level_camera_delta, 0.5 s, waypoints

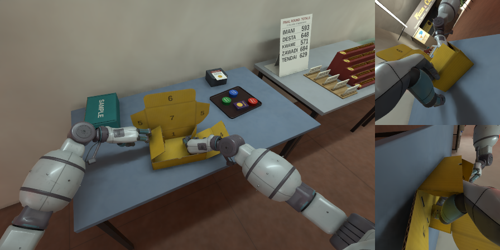R 23 722 573, -21 54 82, -97 2 -26, 0, tips 21 46 153, 25 68 154, 7 61 152. L -223 669 522, 23 87 44, -94 32 -14, 55, tips 21 -18 153, 29 -89 153, 6 -98 153. Base. Head -10 47. Camera 749, 0 73 68, 100 0 0

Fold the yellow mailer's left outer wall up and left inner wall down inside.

R490507496499498501500t505537483i503478491m500493495 L515522506506492523492t500492500i501502502m500503502 B500500499
